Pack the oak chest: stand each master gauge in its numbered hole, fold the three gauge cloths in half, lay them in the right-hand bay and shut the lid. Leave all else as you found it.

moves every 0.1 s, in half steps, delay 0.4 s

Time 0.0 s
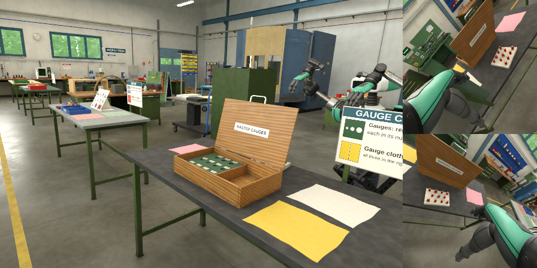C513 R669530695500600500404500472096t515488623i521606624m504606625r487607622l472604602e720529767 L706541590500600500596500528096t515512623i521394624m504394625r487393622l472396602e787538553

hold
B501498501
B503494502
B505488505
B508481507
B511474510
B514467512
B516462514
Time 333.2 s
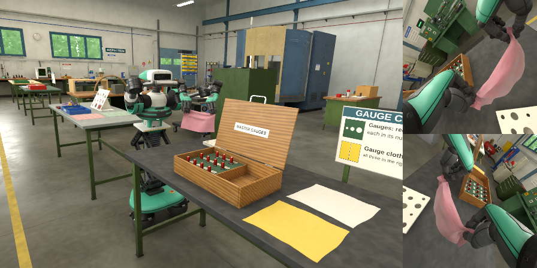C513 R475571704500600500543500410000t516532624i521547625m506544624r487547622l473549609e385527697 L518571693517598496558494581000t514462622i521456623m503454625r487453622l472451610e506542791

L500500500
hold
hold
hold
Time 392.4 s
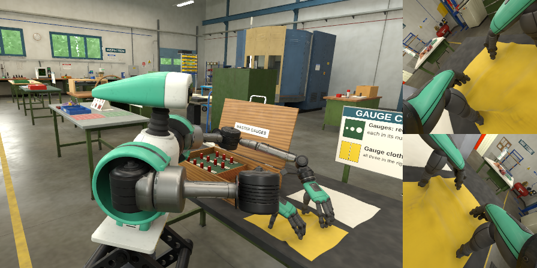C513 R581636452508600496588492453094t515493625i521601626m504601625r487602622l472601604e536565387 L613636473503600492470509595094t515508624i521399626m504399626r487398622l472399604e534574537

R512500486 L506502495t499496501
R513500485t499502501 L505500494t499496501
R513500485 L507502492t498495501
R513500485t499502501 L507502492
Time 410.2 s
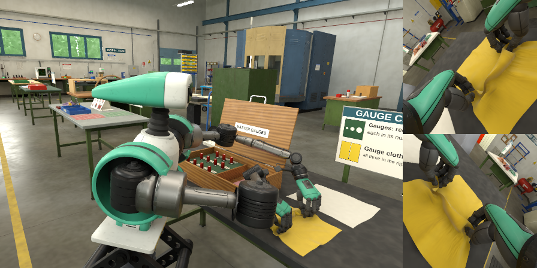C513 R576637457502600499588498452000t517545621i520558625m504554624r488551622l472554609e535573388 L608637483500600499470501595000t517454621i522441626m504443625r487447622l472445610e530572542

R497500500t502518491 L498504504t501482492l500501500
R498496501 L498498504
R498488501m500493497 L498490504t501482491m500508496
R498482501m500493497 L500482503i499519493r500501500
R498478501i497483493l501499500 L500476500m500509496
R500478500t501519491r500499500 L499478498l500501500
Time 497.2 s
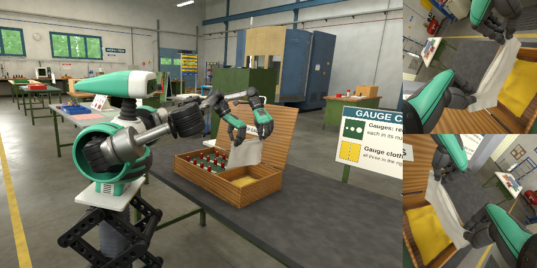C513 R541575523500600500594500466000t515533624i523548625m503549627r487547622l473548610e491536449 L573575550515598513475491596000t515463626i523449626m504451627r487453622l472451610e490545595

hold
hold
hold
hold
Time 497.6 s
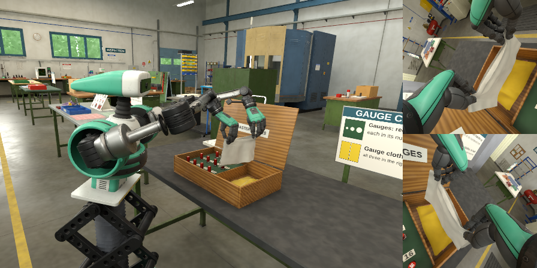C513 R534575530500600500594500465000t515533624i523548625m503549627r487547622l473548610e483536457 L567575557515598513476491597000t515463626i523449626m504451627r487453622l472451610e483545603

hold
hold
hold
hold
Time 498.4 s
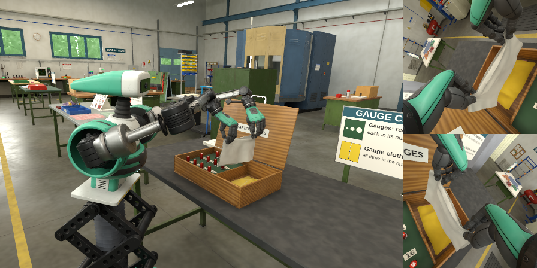C513 R534575530500600500594500465000t515533624i523548625m503549627r487547622l473548610e482536458 L567575557515598513476491597000t515463626i523449626m504451627r487453622l472451610e482545604

hold
hold
hold
hold
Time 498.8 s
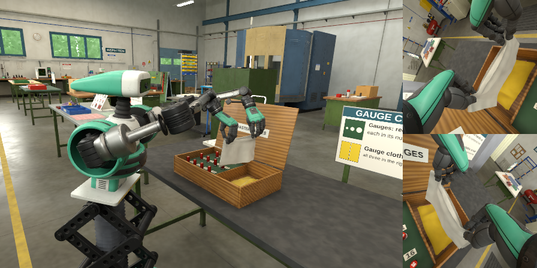C513 R534575530500600500594500465000t515533624i523548625m503549627r487547622l473548610e482536459 L567575557515598513476491597000t515463626i523449626m504451627r487453622l472451610e482545604

hold
hold
hold
hold
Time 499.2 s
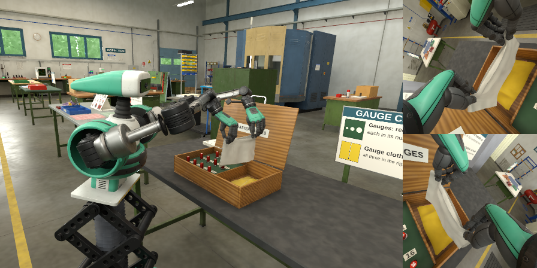C513 R534575530500600500594500465000t515533624i523548625m503549627r487547622l473548610e482536459 L567575556515598513476491597000t515463626i523449626m504451627r487453622l472451610e482545604

hold
hold
hold
hold
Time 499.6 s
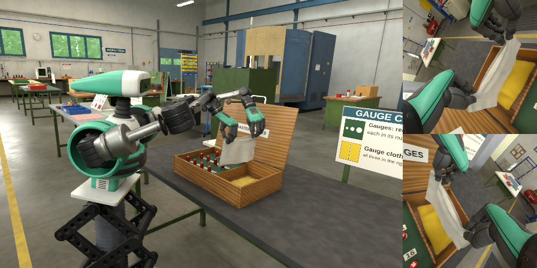C513 R534575530500600500594500465000t515533624i523548625m503549627r487547622l473548610e482536459 L567575556515598513476491597000t515463626i523449626m504451627r487453622l472451610e482545604

hold
hold
hold
hold
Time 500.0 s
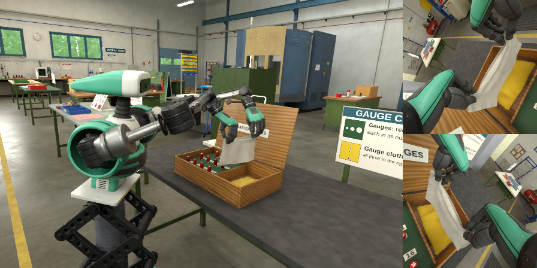C513 R534575530500600500594500465000t515533624i523548625m503549627r487547622l473548610e482536459 L567575556515598513476491597000t515463626i523449626m504451627r487453622l472451610e482545604

hold
hold
hold
R497506502 L499506506
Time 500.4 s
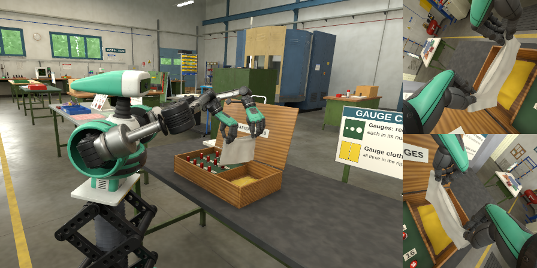C513 R534575530500600500594500465000t515533624i523548625m503549627r487547622l473548610e482536459 L567575556515598513476491597000t515463626i523449626m504451627r487453622l472451610e482545604

R496514508 L497510510
R492526519 L495520516
R488536527 L494526522
R486544534 L494532528
R486546534 L492532529
R486546531 L492534526
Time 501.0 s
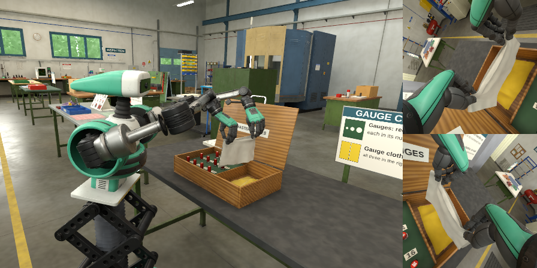C513 R534576531500600500594500465000t515533624i523548625m503549627r487547622l473548610e482536459 L566576557515598513476491597000t515463626i523449626m504451627r487453622l472451610e481546605

R487548525 L493536521
R491546517 L494538512
R493546508 L498540507
R496544501 L498540504
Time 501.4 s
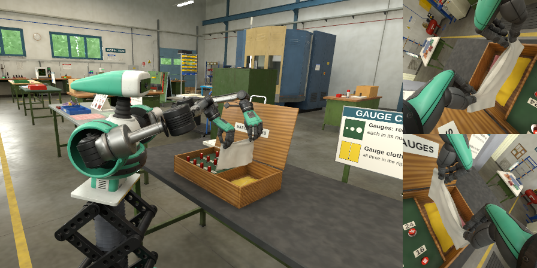C513 R531584537500600500594500465000t515533624i523548625m503549627r487547622l473548610e483539464 L565581562515598513476491597000t515463626i523449626m504451627r487453622l472451610e479549609

R494544499 L498538501e493508508
R494544499e509532495 L498538501
R494544499e512546496 L498538501500500497500
R498544497 L500542500
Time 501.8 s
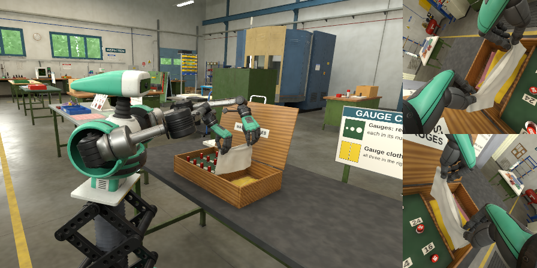C513 R530593541500600500594500465000t515533624i523548625m503549627r487547622l473548610e483543467 L563589565515598513476491597000t515463626i523449626m504451627r487453622l472451610e477552612

R501540494e507534489 L504536495
R505532486e508532484 L509530488
R511522479e508528481 L514520482
R516516475 L518516478
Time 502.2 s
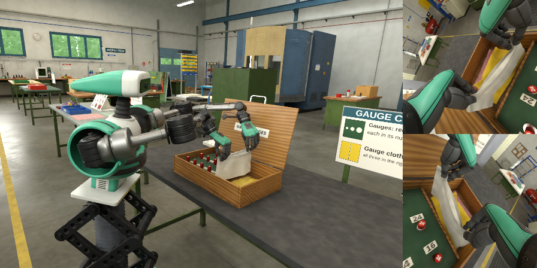C513 R529601541500600500594500465000t515533624i523548625m503549627r487547622l473548610e485549467 L563597565515598513476491597000t515463626i523449626m504451627r487453622l472451610e476554613

R514516476 L520516477
R516516478 L518516478
R516516478 L518516478
R516516478499498498500e505516484 L517518479499502498500
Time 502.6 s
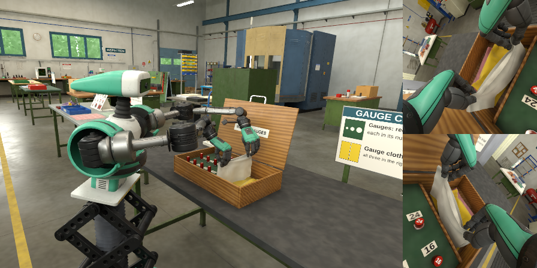C513 R530607539500600500594500465000t515533624i523548625m503549627r487547622l473548610e486555465 L564602563516598513476491597000t515463626i523449626m504451627r487453622l472451610e477556612

R513518477e505520484 L517522479498502497500
R512520480496500498500e503522488 L517522479496502495500
R514520479495500496500e503520490 L516522482495500496500
R514520479e503518490 L516522482495500496500
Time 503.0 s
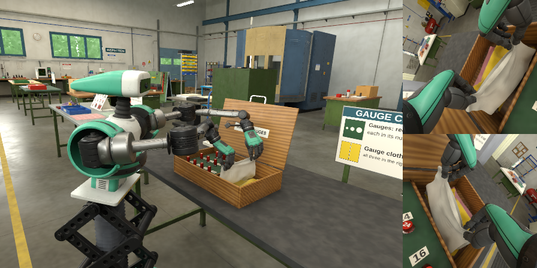C513 R534610535500600500594500465000t515533624i523548625m503549627r487547622l473548610e487557461 L568606558516598513476491597000t515463626i523449626m504451627r487453622l472451610e481557608

R514520479496500498500e501512489 L516522482
R514520479496500498500e501514489 L516522482498502497500
R514520479495500496500e501520489 L516522482496502495500
R514520482496500495500e501522492 L515524483496502495500
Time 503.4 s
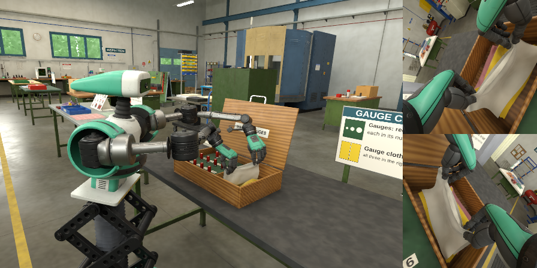C513 R536613531501600498594498465000t515533624i523548625m503549627r487547622l473548610e488560459 L570610554517598512477493597000t515463626i523449626m504451627r487453622l472451610e483559606

R512522483496500495500e501522494 L513526485495500496500
R511522484495500496500e499518493 L512526486494500495500
R511522484495500496500 L513526487495502494500
R511522484495500496500 L510524487496502495500
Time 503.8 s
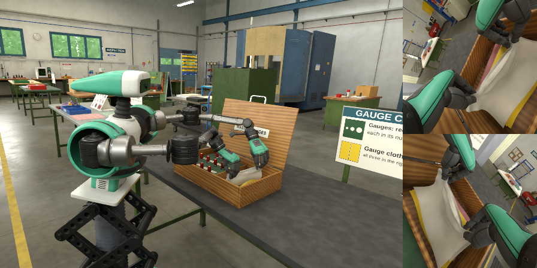C513 R540617527503600495594495466000t515533624i523548625m503549627r487547622l473548610e488563457 L574614550520598509477496597000t515463626i523449626m504451627r487453622l472451610e486561603

R511520484495500496500e499518496 L510524487496502495500
R509516488e499524496 L508518491
R504512492498500497500e499522496 L505512494498500497500
L503504498
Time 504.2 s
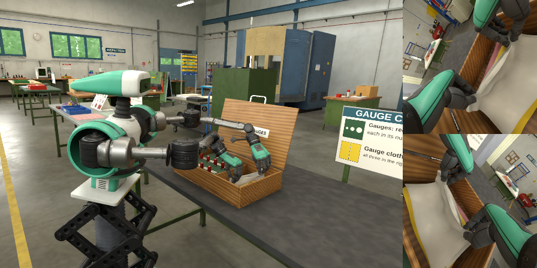C513 R543621524506599492594491466000t515533624i523548625m503549627r487547622l473548610e488567456 L577620547522597505478500598000t515463626i523449626m504451627r487453622l472451610e487564601

R500502497
hold
hold
hold
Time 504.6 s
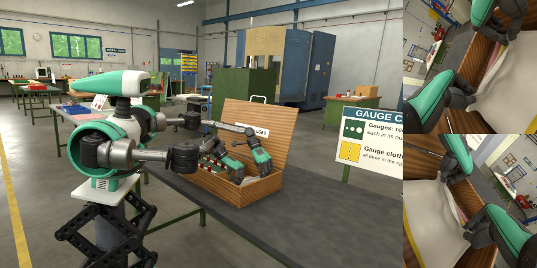C513 R544624521508599490593489466000t515533623i523548625m503549627r487547622l473548610e488570455 L579624545525597503479503598000t515463626i523449626m504451627r487453622l472451610e488567599

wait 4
R499502498499500498500 L500502500499500498500
R500504497496500498500 L500506500496502498500
R502508496495500496500 L502512499495502496500
R504510495494500495500 L503514498494502495500
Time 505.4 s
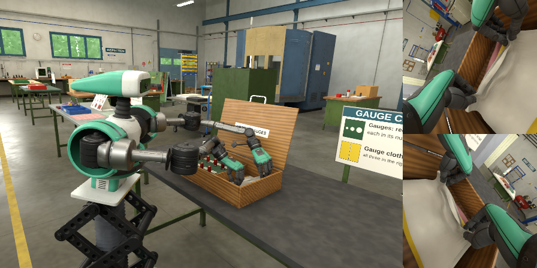C513 R545624521509599489593488466000t515533623i523548625m503549627r487547622l473548610e488571455 L579624545525597503478503598000t515463626i523449626m504451627r487453622l472451610e488567599

R504510492492500493500 L505514496492502493500
R505508491492500493500 L505512494492502493500
R507506489494500495500e498508501 L507510492495502494500
R509506488494500495500e499514498 L507508492496502495500
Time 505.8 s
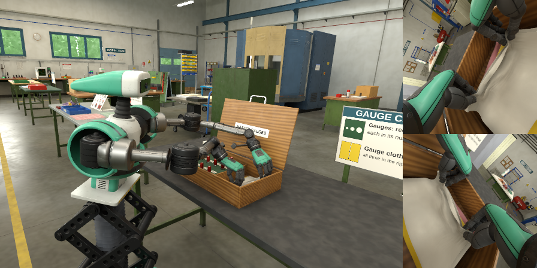C513 R545626521511599487593485466000t515533623i523548625m503549627r487547622l473548610e488571455 L579626544526596500479506598000t515463626i523449626m504451627r487453622l472451610e488568599

R507504489e498516497 L505506494495502496500
R507502492498500497500e499514496 L505504496
Re499508498 L503500498
R500500497
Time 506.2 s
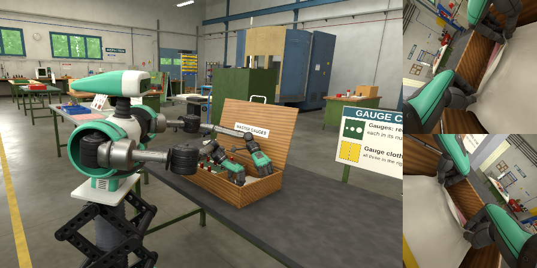C513 R547627519515597482592480467000t515533623i523548625m503549627r487547622l473548610e488572456 L580628543530595495481511598000t515463626i523449626m504451627r487453622l472451610e487571600

hold
R499500498
hold
hold
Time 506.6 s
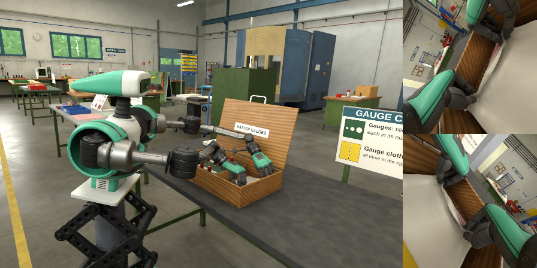C513 R548628517516597481592478467000t515533623i523548625m503549627r487547622l473548610e487574455 L581629542531595493482513597000t515463626i523449626m504451627r487453622l472451610e488573599

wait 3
R499494498 L500492500
R500488497 L500484500
R502476496501500502500 L502472499503500500500
R504468495502500503500 L502462499504498502500e504474499
R504462495504500505500 L502454499504498502500e504468499
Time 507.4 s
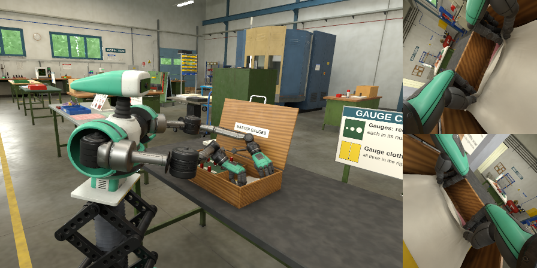C513 R548628517516597481592478467000t515533623i523548625m503549627r487547622l473548610e487574455 L581629542531595493482513597000t515463626i523449626m504451627r487453622l472451610e488573599

R504460495504500505500 L500452500504500502500
R506458495 L503450498502500503500
R507460492504500502500 L505452496504500505500
R507462489504500502500 L507452492
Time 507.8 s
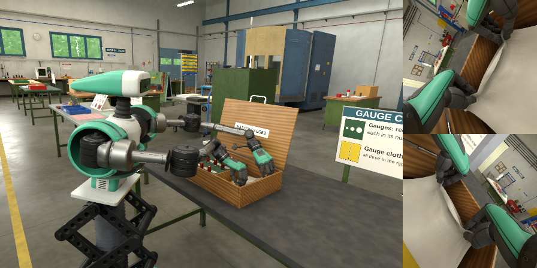C513 R548623516515597482592479467000t515533623i523548625m503549627r487547622l473548610e488573454 L581623542530595495481512597000t515463626i523449626m504451627r487453622l472451610e488570599

R509462488504500505500 L509454488504498502500
R509464488502498503500 L509454488504498502500
R510464487502500503500 L510454490504500502500
R510464487504500502500 L510454490504500502500
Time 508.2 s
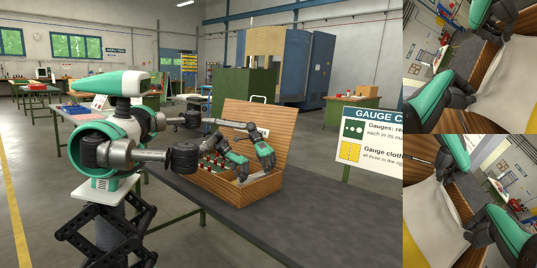C513 R550615515513598484593482466000t515533623i523548625m503549627r487547622l473548610e488569452 L582613541528596497480509598000t515463626i523449626m504451627r487453622l472451610e489565598

R510464487502500503500 L510454487504500502500
R510464487502500503500 L510456487502498503500e509472470
R509466488502500503500 L510458490502498503500
R507476489 L507468492
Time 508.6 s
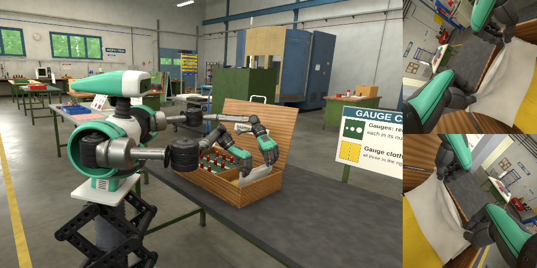C513 R552607513511598487593485466000t515533623i523548625m503549627r487547622l473548610e488565450 L584604539527596500480506598000t515463626i523449626m504451627r487453622l472451610e491561594

R505484494501500502500 L504480495
L502490499
hold
hold
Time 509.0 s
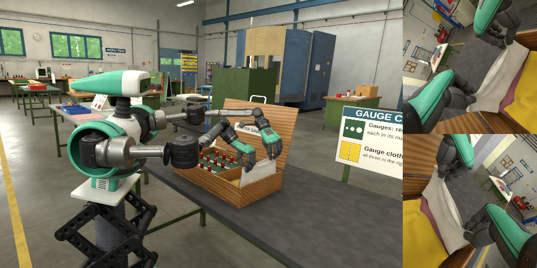C513 R554601511509599489593488466000t515533624i523548625m503549627r487547622l473548610e488562448 L586595537525597502479504598000t515463626i523449626m504451627r487453622l472451610e493556588

hold
hold
hold
hold
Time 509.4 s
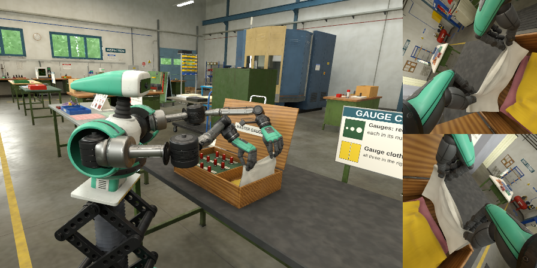C513 R554599510508599489593488466000t515533624i523548625m503549627r487547622l473548610e488561448 L586594536525597502479504598000t515463626i523449626m504451627r487453622l472451610e494555586

hold
hold
hold
hold
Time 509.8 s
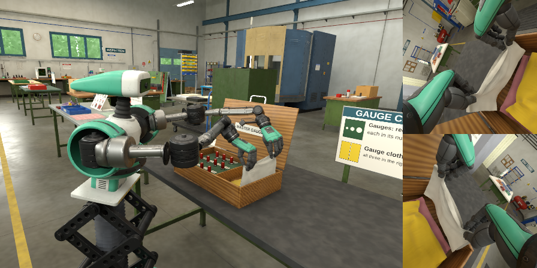C513 R554599510509599489593488466000t515533624i523548625m503549627r487547622l473548610e488561448 L586594536525597502479504598000t515463626i523449626m504451627r487453622l472451610e494555586

hold
hold
hold
hold
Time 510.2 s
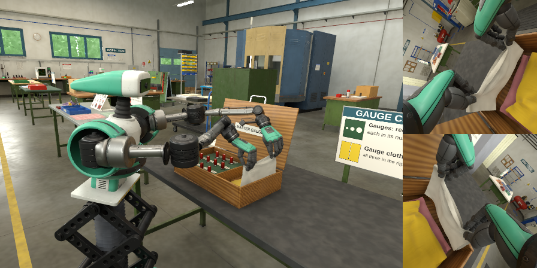C513 R554599510509599489593488466000t515533624i523548625m503549627r487547622l473548610e488561448 L586594536525597502479504598000t515463626i523449626m504451627r487453622l472451610e494555586

hold
hold
hold
hold
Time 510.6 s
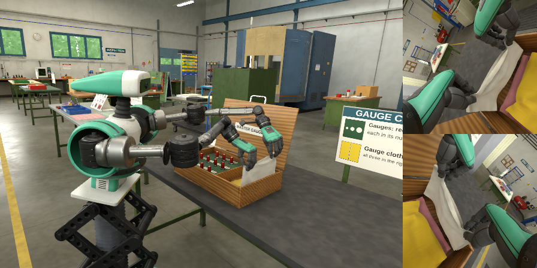C513 R554599510509599489593488466000t515533624i523548625m503549627r487547622l473548610e488561448 L586594536525597502479504598000t515463626i523449626m504451627r487453622l472451610e494555586

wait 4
R499502498 L500502500
R497508500 L500506500
R497518500 L500514500
R497524500 L500520500
R496528501 L497522502
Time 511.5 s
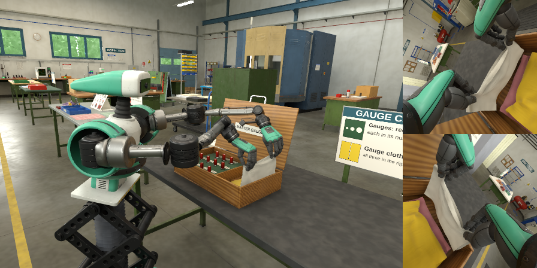C513 R554599510509599489593488466000t515533624i523548625m503549627r487547622l473548610e488561448 L586594536525597502479504598000t515463626i523449626m504451627r487453622l472451610e494555586

R492526506e500520500 L493520508503500500500
R487520513 L488516514
R482514516501500502500 L483512521
R480510520 L480508523
